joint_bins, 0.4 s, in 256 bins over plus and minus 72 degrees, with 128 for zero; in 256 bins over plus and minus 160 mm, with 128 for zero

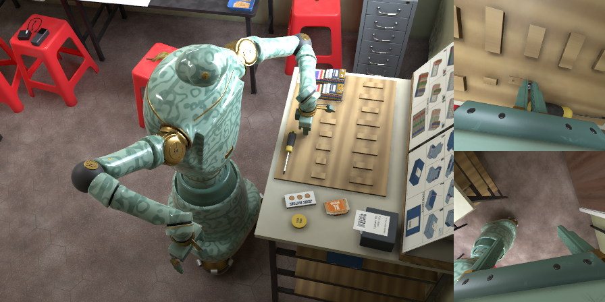R joints 36 126 -32 124 140 -84 36, 317 -474 228, 0 0 -100, 0 -100 0, 110. L joints 48 60 -56 132 103 -117 -61, 363 256 32, 0 0 -100, 29 -96 0, 7. Torso joints 258. Base. Camera 871 -900 1701, -36 45 -82, 85 51 -9

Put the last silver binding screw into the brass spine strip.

128 128 128 128 128 128 128 255 130 144 133 126 135 138 154 0 128 128 128 128
